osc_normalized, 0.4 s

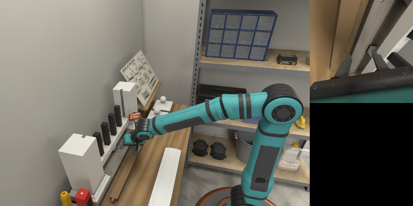R 543 426 830, 51 28 -81, 10 92 38, 55. Base. Camera -238 686 1637, 73 -41 -54, -50 -87 -1

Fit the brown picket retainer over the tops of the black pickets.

[-0.140, 0.048, -0.022, -0.046, 0.321, -0.307, 0.00, 0.000, 0.000, 0.000]
